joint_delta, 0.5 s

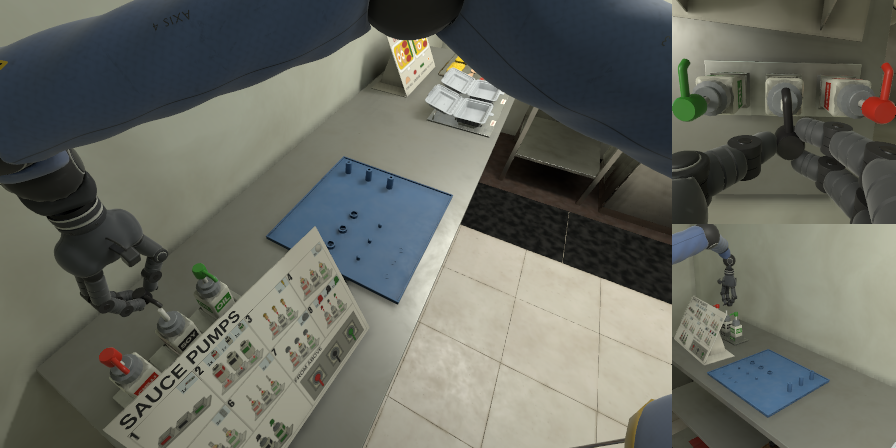R joints 109 0 -120 63 -71 31 64, 927 89 229, -2 2 -100, 2 100 2, 12, tips 0 -16 175, 15 19 178, -15 17 177. Torso joints 721. Base. Camera 479 162 729, 35 -58 -74, -85 -52 1

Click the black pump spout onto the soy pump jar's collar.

R491496503498509487528488t500524488i500477490m500483492 B500500500
